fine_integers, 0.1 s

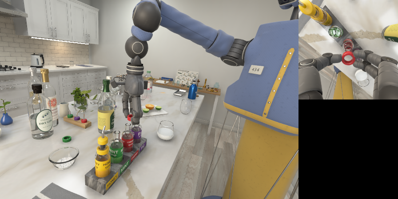R 760 -132 173, -1 -3 -100, -13 -99 3, 27, tips 0 -27 158, 15 22 160, -15 23 160. Base. Camera 967 364 423, -46 -84 -29, -88 46 9
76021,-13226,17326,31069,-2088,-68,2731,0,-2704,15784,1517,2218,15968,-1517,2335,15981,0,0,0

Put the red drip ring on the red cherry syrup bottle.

77253,-13451,16457,31071,-2081,-50,1241,0,-2182,15574,1517,1729,15768,-1517,1752,15766,0,1,-2
